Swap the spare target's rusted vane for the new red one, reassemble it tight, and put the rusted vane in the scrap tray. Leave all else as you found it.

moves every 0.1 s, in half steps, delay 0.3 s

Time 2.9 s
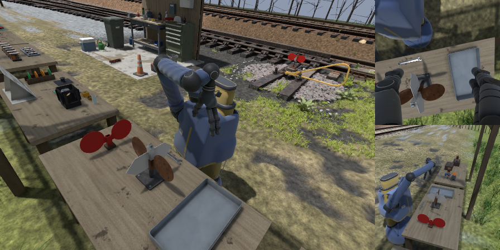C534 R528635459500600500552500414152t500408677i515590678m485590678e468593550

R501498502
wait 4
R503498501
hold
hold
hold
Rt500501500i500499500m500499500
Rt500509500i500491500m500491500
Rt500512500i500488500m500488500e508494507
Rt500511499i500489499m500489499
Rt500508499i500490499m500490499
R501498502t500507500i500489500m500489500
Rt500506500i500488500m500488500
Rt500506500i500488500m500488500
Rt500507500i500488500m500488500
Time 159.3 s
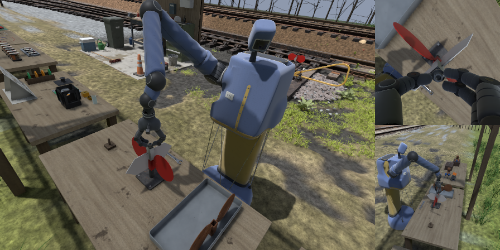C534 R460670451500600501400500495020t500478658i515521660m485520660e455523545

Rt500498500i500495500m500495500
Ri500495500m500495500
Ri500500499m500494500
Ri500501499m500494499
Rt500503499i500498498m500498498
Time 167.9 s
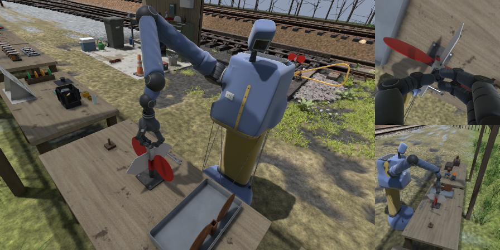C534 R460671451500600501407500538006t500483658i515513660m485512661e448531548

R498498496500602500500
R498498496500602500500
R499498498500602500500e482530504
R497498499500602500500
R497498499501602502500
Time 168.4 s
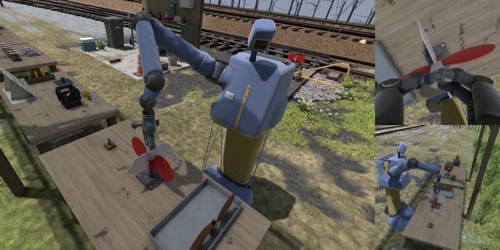C534 R459671451500600500476500597006t500483658i515512660m485512661e442538549

R497498499500602500500e484526504
R497498499500602500500
R496498502500602500500
R496498502501598502500e485524505
R497498504501598502500
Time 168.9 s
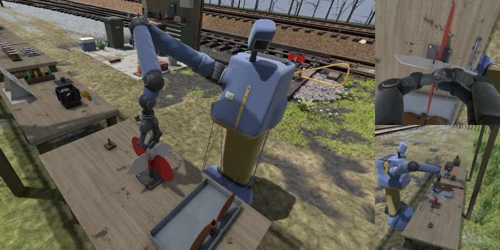C534 R459671451500600500563499577006t500484657i515513660m485512661e438545551

R499498503500598500500t500504499m500493496e487524504
R499498503498598501500
R500498504500598500500e487524504
R500498504500598500500
R502498504500598500500e488524504
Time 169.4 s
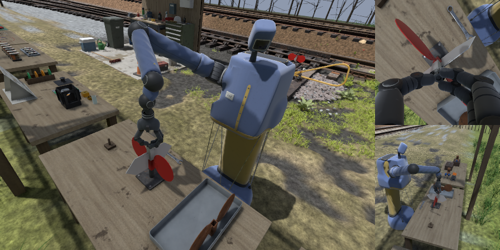C534 R459671451500600501600500498006t500484657i515513661m485512661e435551552

R502498504500598500500
R502498504500598500500e490522503
R504498503500598500500t500503499i500493496m500491495
R503498501500598500500e491520500
R503498501500598500500
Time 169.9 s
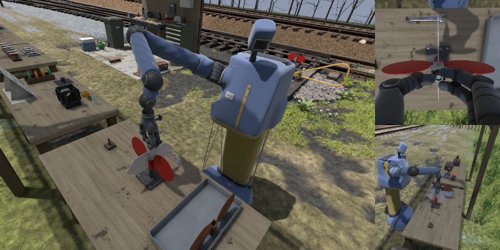C534 R459671452500600500561500420006t500485658i515513661m485513661e432556553

R503498501500598500500e493520499
R503498501500598500500m500493496
R503498501500574500500t500502499i500497498m500497498e496508502
R503496501500536500500t500501500i500501500m500501500e503492501
Rt500499500i500502500m500502500e507482501
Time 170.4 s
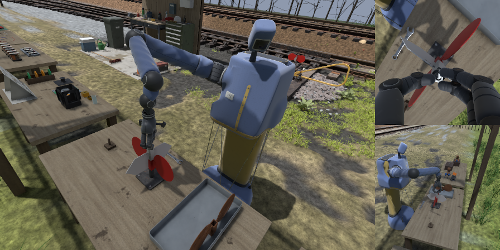C534 R459671452500600500475500403006t500484658i515513661m485512661e430561553

R501494502t500497500i500504500m500504500e507482501
R501496502500474500500t500495500i500505500m500505500e507482501
R501496502500436500500t500493500i500508500m500509500
R501498502500410500500t500496500m500507499e507484501
R500498500500402500500i500504499
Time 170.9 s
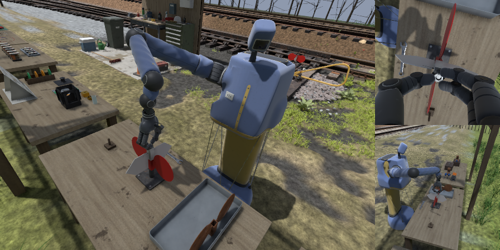C534 R459671452500600500445501416009t500483658i515515661m485514661e431558553

R502496499500404500500i500501499m500501499e508484498
R502496499500404500500
R502498499498402501500e508484498
R500498500499402503500
R500496500501406502500
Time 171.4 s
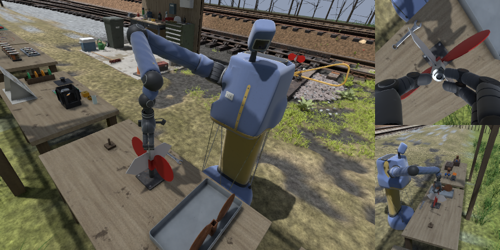C534 R459671452501600501516500401022t500477658i515522660m485522660e433553553

R501496497500408500500
R501498497500408500500
R502498499500406500500
R504496498500404500500
R505496497500400500500e512484492
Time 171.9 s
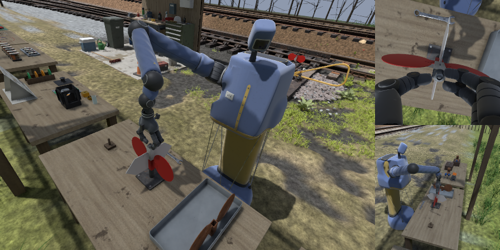C534 R458671452500600500586500449022t500477658i515522660m485522660e435549552

R504496498501398502500
R504496496501398502500e513480491
R504498498500398500500e514480493
R505498497500400500500
R504498500500400500500e513480496
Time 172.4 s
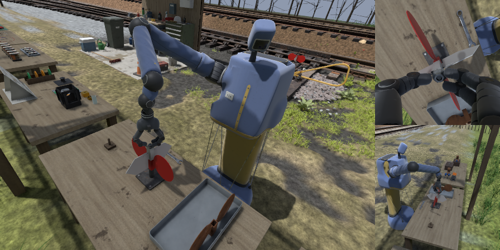C534 R458671451500600500593500536022t500477658i515522660m485522660e438545551

R506496499500398500500
R504496500500398500500e516478492
R506496499500398500500
R504496500498400501500e517478494
R505498502500398500500
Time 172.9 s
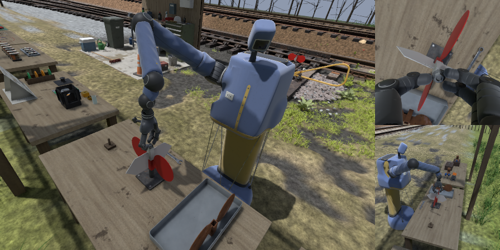C534 R459671451500600501527499596022t500477658i515522660m485522660e443538549

R505496502500398500500
R505498502500400500500e519478493
R505498502500398500500
R505496502500398500500e522476491
R504496503500398500500
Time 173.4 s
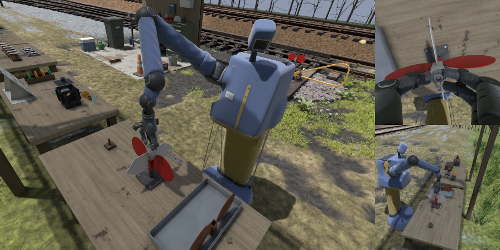C534 R459671451500600501439500579022t500477658i515522660m485522660e448531547

R502498504500408500500t500505500i500495500m500495500
R504500503500444500500
R503502501m500495500e489512501
Rt500503500i500495500m500495500e485516501
Ri500495500m500495500
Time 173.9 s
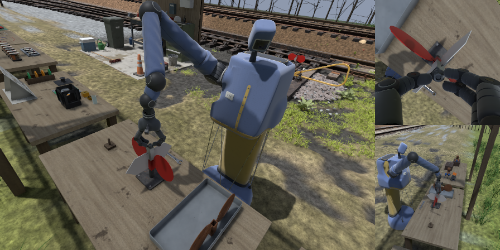C534 R460671451500600500400500500021t500478658i515521660m485521660e454524545

Rt500498500i500495500m500495500
Ri500495500m500495500
Ri500501500m500495500
Ri500501500m500495500
R504498500500508500500t500502500i500498499m500499499e487516502
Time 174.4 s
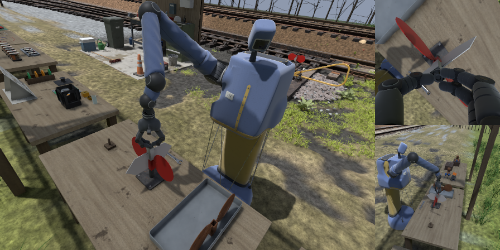C534 R460671451500600500400500492009t500482658i515514660m485513660e453525546

R506498499500544500500t500505499i500496499m500498498e472532507
R504498498500582500500t500507498i500494498m500497497
R504498498500600500500m500495497
R503498496500604500500t500505498i500494498m500493497
R503498496500604500500i500494497e478530504
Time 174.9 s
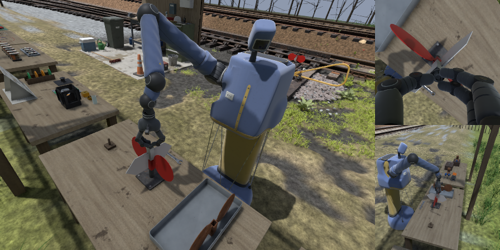C534 R460671451500600500401500513007t500483658i515513660m485512661e451528547

R501498497501602502500
R501500497501602502500i500494497m500493496
R501500497498604501500e477532507
R499500498498604501500
R499500498500602500500
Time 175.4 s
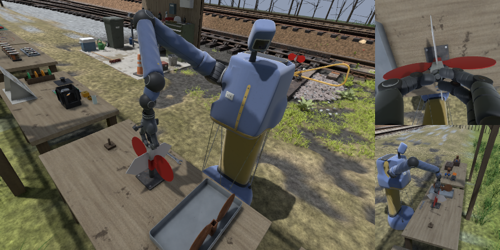C534 R459671451500600501451499587006t500483658i515512661m485511661e445535548

R499500498500602500500e481530503
R497498499500604500500
R497498499500602500500e482528504
R497500499500602500500
R498500501498602501500e485526505
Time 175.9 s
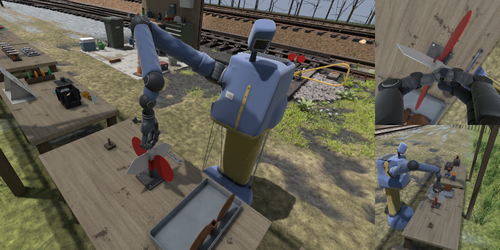C534 R459671451500600500541500591006t500483658i515512661m485512661e440543550

R496500502500600500500
R497500504500598500500
R497500504500600500500e487526504
R499500503500600500500
R499500503500598500500
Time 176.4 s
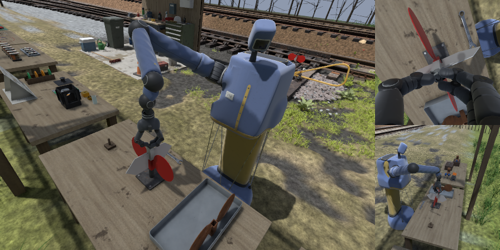C534 R459671451500600500597500523006t500484658i515512661m485512661e436549551

R500500504500598500500e488524504
R500500504501598502500
R502500504500600500500
R502498504500600500500e488524504
R502500504500598500500
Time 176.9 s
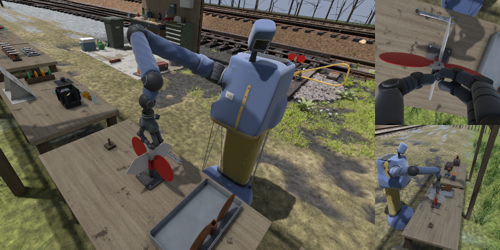C534 R459671451500600500579500438006t500484658i515513661m485512661e433554553

R504500503500598500500e491520500
R504498503500600500500
R504500503500600500500e493520499
R504500503500598500500m500493496
R504498503500570500500t500502499i500497498m500497498e496510500
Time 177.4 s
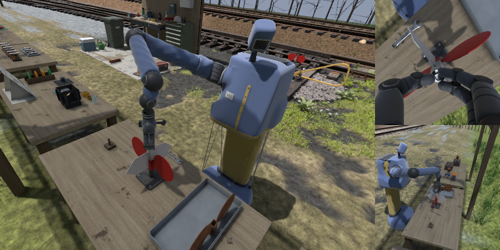C534 R459671452500600500501500400006t500484658i515513661m485512661e430559553

R504496503500532500500t500499500i500501500m500501500e503492501
R504496503500508500500t500498500i500502500m500502500e507482501
R502494504500500500500t500497500i500503500m500503500e509480500
R501494502500472500500t500496500i500504500m500504500e509480500
R500496500500434500500t500494500i500509499m500509499
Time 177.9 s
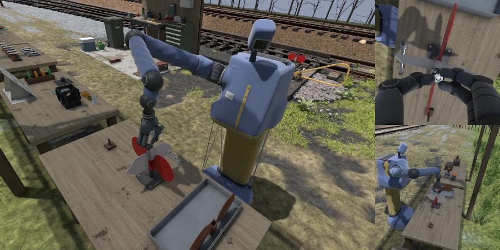C534 R460671452500600500445500416007t500483658i515513661m485513661e430561553

R500498500500408500500t500496500m500507499e506488499
R500498500500404500500i500505499
R500496500500402500500t500500501i500501500e508484498
R500498500501402502500i500499500
R502498499501402502500e508482498
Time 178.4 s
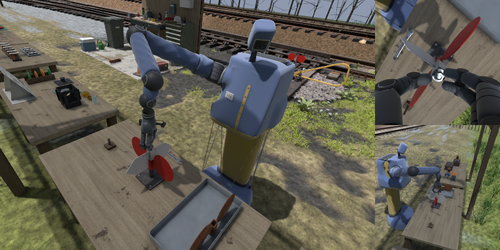C534 R459671452500600500491500400022t500477658i515522660m485521660e432555553

R502498499500404500500
R501496497500406500500e508484498
R501496497500408500500e502498499
R502496499500408500500
R502498499500404500500
